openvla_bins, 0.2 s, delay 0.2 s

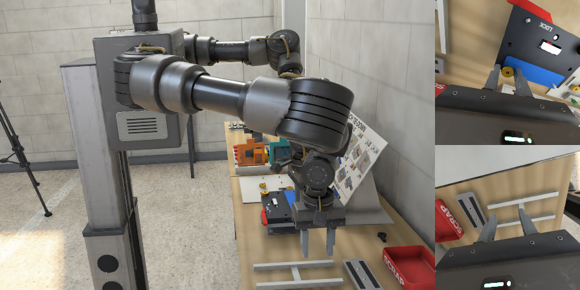R 234 248 920, 6 94 32, -100 7 -1, 46. L 248 175 1159, 6 95 32, -15 -31 94, 31. Base. Camera 637, -6 -95 -32

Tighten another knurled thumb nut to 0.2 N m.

128 128 128 128 128 128 108 128 128 128 123 53 103 71 128 128 128
